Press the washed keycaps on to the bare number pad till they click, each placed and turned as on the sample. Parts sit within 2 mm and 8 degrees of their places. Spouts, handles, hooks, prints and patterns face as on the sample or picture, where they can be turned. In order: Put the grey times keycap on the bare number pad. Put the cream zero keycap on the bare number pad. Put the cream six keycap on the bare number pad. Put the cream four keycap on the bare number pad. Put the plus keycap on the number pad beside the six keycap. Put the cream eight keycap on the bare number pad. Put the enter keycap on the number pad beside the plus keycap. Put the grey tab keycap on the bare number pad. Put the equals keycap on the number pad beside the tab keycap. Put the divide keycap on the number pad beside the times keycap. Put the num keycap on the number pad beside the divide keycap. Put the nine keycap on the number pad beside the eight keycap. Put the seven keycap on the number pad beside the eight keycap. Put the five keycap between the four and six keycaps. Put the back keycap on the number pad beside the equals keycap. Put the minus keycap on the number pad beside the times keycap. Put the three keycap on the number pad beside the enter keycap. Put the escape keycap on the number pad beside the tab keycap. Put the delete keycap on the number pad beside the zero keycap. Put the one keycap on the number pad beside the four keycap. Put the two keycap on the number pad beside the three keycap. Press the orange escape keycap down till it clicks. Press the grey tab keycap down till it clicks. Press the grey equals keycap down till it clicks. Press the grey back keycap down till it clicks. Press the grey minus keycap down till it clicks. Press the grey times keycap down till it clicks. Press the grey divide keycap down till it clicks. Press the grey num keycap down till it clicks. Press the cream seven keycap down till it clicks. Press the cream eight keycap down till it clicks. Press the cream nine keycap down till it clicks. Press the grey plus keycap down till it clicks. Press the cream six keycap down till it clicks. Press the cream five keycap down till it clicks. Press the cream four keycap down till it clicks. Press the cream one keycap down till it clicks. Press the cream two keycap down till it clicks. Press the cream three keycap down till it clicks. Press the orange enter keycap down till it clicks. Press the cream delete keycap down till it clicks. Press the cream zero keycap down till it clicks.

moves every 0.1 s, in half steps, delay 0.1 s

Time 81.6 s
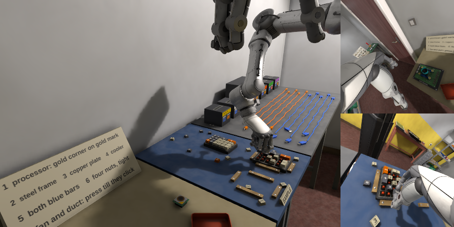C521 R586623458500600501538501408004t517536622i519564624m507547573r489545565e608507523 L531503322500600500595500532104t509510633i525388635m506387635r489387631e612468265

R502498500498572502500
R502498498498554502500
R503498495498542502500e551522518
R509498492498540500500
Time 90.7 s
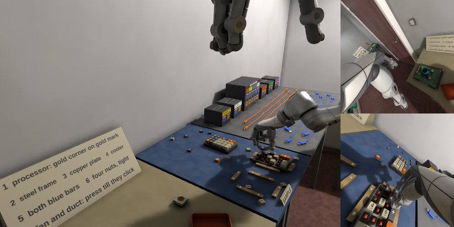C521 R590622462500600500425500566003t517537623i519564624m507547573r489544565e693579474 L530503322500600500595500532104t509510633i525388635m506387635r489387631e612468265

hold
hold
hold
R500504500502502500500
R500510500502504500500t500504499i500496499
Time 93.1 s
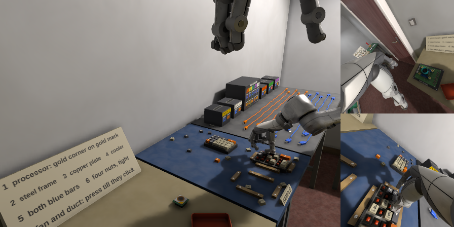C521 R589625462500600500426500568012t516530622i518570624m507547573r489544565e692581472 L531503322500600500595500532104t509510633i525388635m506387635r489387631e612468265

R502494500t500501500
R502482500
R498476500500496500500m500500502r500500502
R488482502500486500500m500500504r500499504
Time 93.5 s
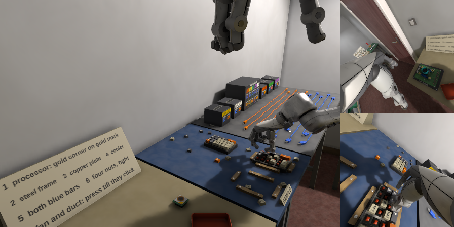C521 R589622462500600500426500568011t516531622i518570624m507547573r489544565e691581472 L531503322500600500595500532104t509510633i525388635m506387635r489387631e612468265

R469488508500476500500m500500505r500499505
R446492515500466500500m499500504
R426494519500460500500t500501500m499500503r500500502e429482580
R413496522500458500500e416478585
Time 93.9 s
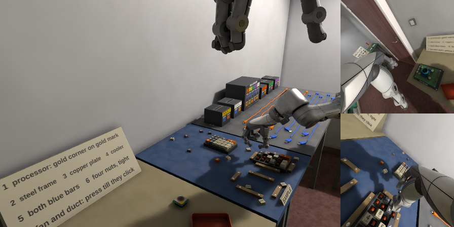C521 R581620464500600500415500552011t516531622i518570624m507547579r489543570e686579481 L531503322500600500595500532104t509510633i525388635m506387635r489387631e612468265

R405496526498458500500m500500501r500500501e409472582
R403496526498460500500e409468574
R403494524498460502500e408462568
R403496524500460502500
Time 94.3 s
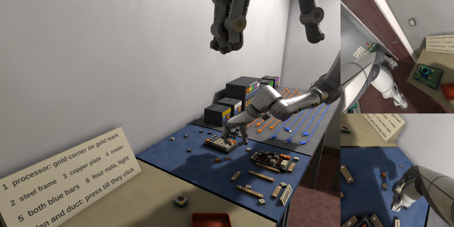C521 R561620469501600500403501525011t517532622i519570624m506547580r489543571e668574497 L530503322500600500595500532104t509510633i525388635m506387635r489387631e612468265

R403496526500458502500
R403496524498458502500
R403498524498458502500
R403498524498458500500
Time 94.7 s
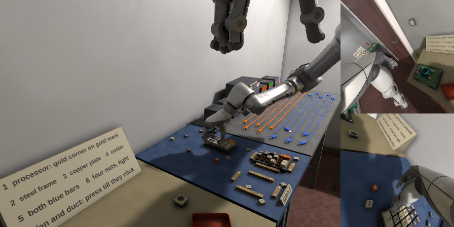C521 R540620474501600500400501496011t517532622i519570624m507547580r489543571e649564509 L530503322500600500595500532104t509510633i525388635m506387635r489387631e612468265

R409498523500460500500
R419498521500460502500
R436498517498458502500
R456498513498458502500
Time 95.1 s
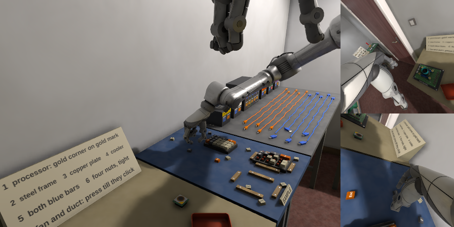C521 R522621478501600501406501466011t517532622i519570624m507547580r489543571e628551516 L530503322500600500595500532104t509510633i525388635m506387635r489387631e612468265

R475498509498456502500
R491498504500448500500
R500496502500440500500e446460495
R502496500500434500500
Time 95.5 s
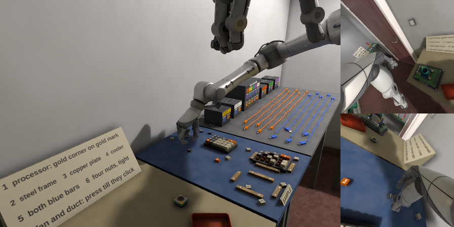C521 R517621480500600501423501436011t517532622i519570624m507547580r489543571e615538518 L531503322500600500595500532104t509510633i525388635m506387635r489387631e612468265

R504496497498438498500
R503496495498450498500
R503496495500468498500
hold
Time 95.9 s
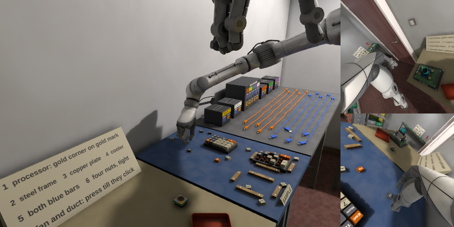C521 R516621480500600500453500412011t517532622i519570624m507547580r489543571e607537515 L530503322500600500595500532104t509510633i525388635m506387635r489387631e612468265

hold
R506498499500500500500
hold
hold
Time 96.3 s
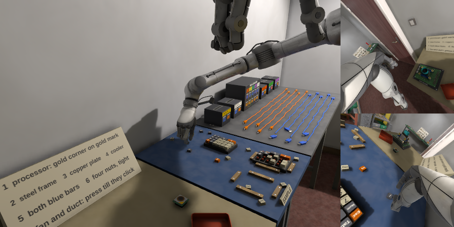C521 R517621480500600500456500410011t517532622i519570624m507547580r489543571e606537514 L531503322500600500595500532104t509510633i525388635m506387635r489387631e612468265

R502520500500502500500
R504540497500504500500
R504546497
R504536497
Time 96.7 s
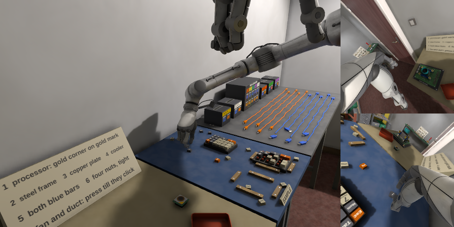C521 R517627480500600500455500411011t517532622i519570624m507547580r489543571e605540512 L530503322500600500595500532104t509510633i525388635m506387635r489387631e612468265

R502524500
R502514500
R502504500
hold
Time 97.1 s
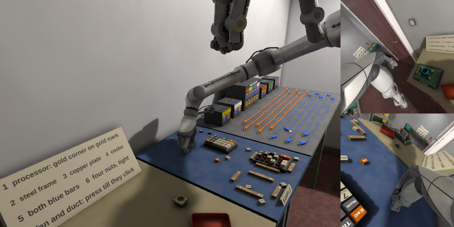C521 R517632480500600500455500411011t517532622i519570624m507547580r489543571e605544510 L530503322500600500595500532104t509510633i525388635m506387635r489387631e612468265

hold
Rt501504500i500496500
Rt501505500i500494500
Rt501505500i500494500
Rt501505500i501494499
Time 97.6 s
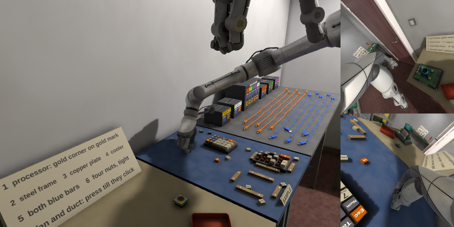C521 R517632480500600500455500411005t517536623i519566625m507547580r489543571e605544510 L530503322500600500595500532104t509510633i525388635m506387635r489387631e612468265

Rt500502499i500497498
Rt500504498i500496497m500500498r500500498
R504494497i500496498m500500497r500500497
R504484497m500500496r500500497
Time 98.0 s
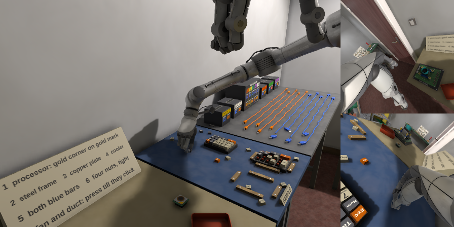C521 R517632480500600500455500411003t517537622i519565624m507547579r489543570e605544510 L530503322500600500595500532104t509510633i525388635m506387635r489387631e612468265

R508470498500504500500t500504499m500500497r500500497
R517456494500514500500m500500497r500501497
R535454491500524500500
R558460482500534500500
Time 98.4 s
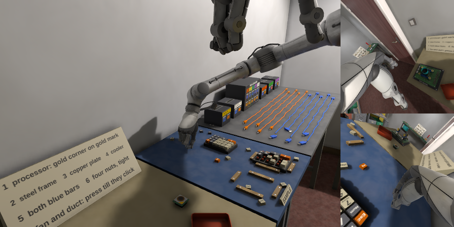C521 R519626479500600500449500414003t517537622i518565624m507547574r489544566e607541513 L530503322500600500595500532104t509510633i525388635m506387635r489387631e612468265

R580472473500540500500
R595480466500540500500t500504499m500501499r500501499
R604488460498540500500e601518526
R606496458498540502500
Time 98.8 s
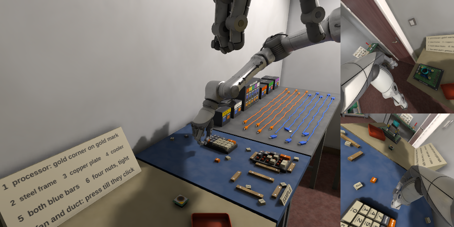C521 R535620474501600501428501431003t517537622i518565624m507547573r489545565e621530524 L531503322500600500595500532104t509510633i525388635m506387635r489387631e612468265

R604500462498542502500
R603500466500542500500
R601500467500542500500
R601502467502542500500
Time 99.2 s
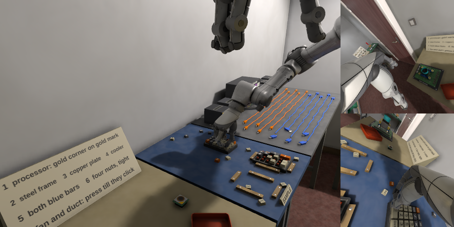C521 R556620466500600500411500454004t517537622i518565624m507548573r489545565e648545523 L531503322500600500595500532104t509510633i525388635m506387635r489387631e612468265

R603504466502544500500
R603506466502542500500
R597510467502542500500
R588510470502542500500
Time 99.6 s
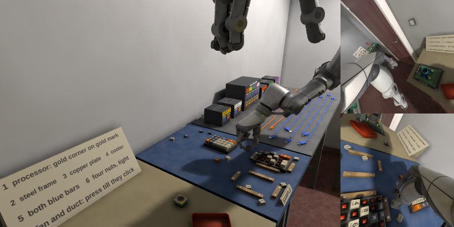C521 R576620459500600500401500483004t517537622i518565624m507548573r489545565e676561508 L531503322500600500595500532104t509510633i525388635m506387635r489387631e612468265

R572512475502542498500
R552512483500542498500
R531510490500546498500
R515506495502550498500
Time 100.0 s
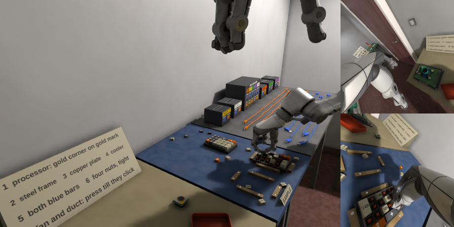C521 R589622455499600499401499513004t517537622i518565624m507548573r489545565e695571488 L531503322500600500595500532104t509510633i525388635m506387635r489387631e612468265

R505502497502558498500e498548404
R504502497502564500500e477540437
R502502498502558500500e463530471
R502502500502544500500e461524490
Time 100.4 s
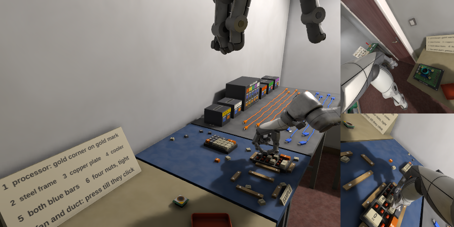C521 R590622455499600500415500553004t517537622i518565624m507548573r489545565e697580470 L530503321500600500595500532104t509510633i525388635m506387635r489387631e612468265

R502502502502528498500e471516496
hold
hold
R502498500500500500500
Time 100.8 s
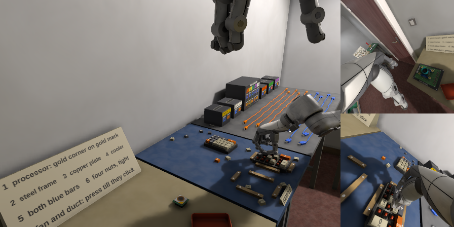C521 R590623455500600500425500566004t517537622i518565624m507548573r489545565e692583468 L530503322500600500595500532104t509510633i525388635m506387635r489387631e612468265

hold
R500500500
R498506500
R498508500t500502499i500498499
R500508500t500499500i500499500
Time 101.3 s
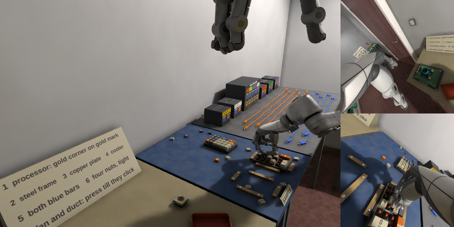C521 R589623455500600500425500566004t517537622i518565624m507548573r489545565e691583468 L531503322500600500595500532104t509510633i525388635m506387635r489387631e612468265

R502504500i500501500
Rt500499500
Rt500499500i500502500
Rt500499500
